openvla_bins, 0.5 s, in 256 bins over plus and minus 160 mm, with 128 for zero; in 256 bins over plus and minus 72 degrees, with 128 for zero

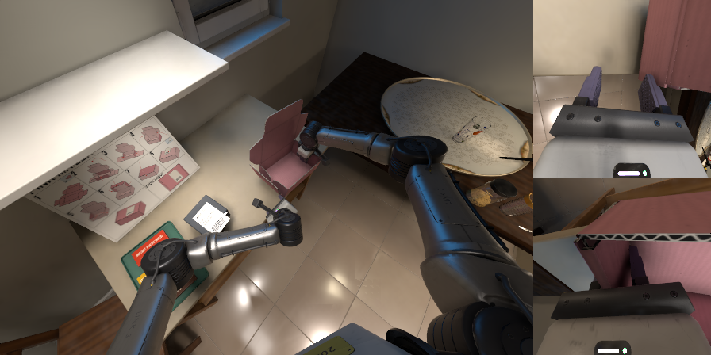R 185 -95 835, 7 41 91, -67 70 -26, 24. L 39 108 678, -16 -23 96, 68 -73 -7, 58. Base. Head -22 61. Camera 1490, 0 -48 -88

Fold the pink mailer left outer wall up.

128 128 128 128 128 128 38 112 85 118 102 152 123 163 128 128 128 128 128
